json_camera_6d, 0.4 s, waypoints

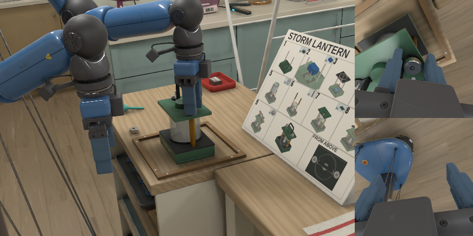R -135 67 817, 9 91 40, 10 39 -92, 94. L 38 -28 1038, 8 91 41, -33 41 -85, 35. Base. Camera 539, -8 -91 -40
{"right": {"position": [-0.135, 0.067, 0.817], "rotation": [0.991, -0.122, 0.059, 0.102, 0.390, -0.915], "gripper": 0.094}, "left": {"position": [0.038, -0.028, 1.038], "rotation": [0.940, 0.065, -0.336, -0.332, 0.410, -0.850], "gripper": 0.035}, "base": [0.000, 0.000, 0.000]}

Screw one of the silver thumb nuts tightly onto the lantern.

{"right": {"position": [-0.135, 0.067, 0.817], "rotation": [0.991, -0.122, 0.059, 0.102, 0.390, -0.915], "gripper": 0.094}, "left": {"position": [0.035, -0.026, 1.035], "rotation": [0.556, 0.293, -0.778, -0.827, 0.290, -0.482], "gripper": 0.015}, "base": [0.000, 0.000, 0.000]}
